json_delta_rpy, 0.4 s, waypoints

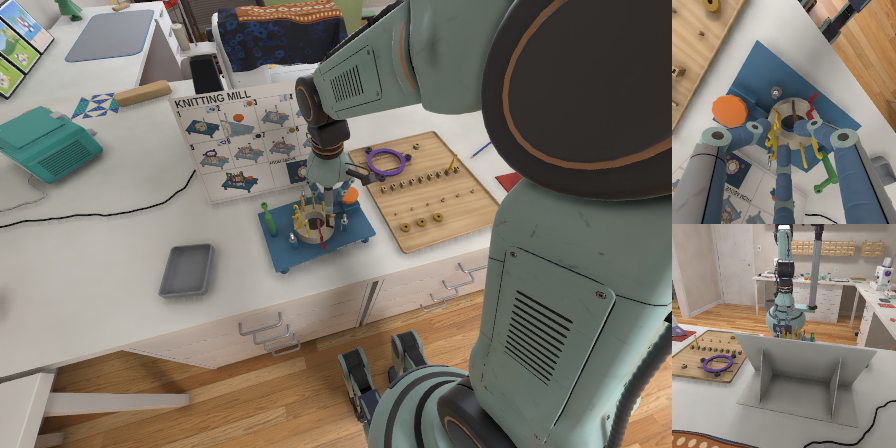R 420 90 169, 0 0 -100, -22 98 0, 30, tips 0 -25 147, 19 11 147, -19 11 147. Camera 49 189 642, 53 -16 -83, -30 -96 0

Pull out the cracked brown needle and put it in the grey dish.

{"arm": {"position": {"x": -9.2, "y": 12.2, "z": -0.3}, "rotation": {"roll": 0.4, "pitch": 0.0, "yaw": 2.9}, "grip": 0.17, "thumb": {"thumb_x": 0.0, "thumb_y": 3.9, "thumb_z": 0.0}, "index": {"index_x": -1.5, "index_y": -1.3, "index_z": -0.2}, "middle": {"middle_x": 1.5, "middle_y": -0.4, "middle_z": -0.2}}}
